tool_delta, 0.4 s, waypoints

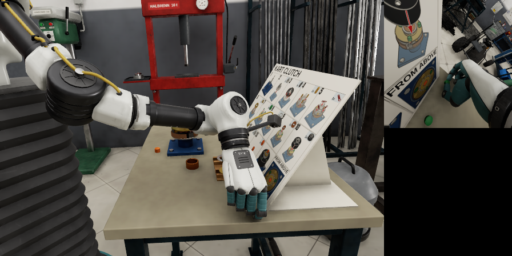R 105 336 413, 0 100 0, 15 0 -99, 1, tips 19 34 106, 19 57 109, 6 44 67, -9 40 60, -21 40 54. Base. Camera 1185, -2 32 95, 100 5 0

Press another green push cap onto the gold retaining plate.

R496483466499500493499t501516491i503483488m500501497r500501498l500501498 B500500500
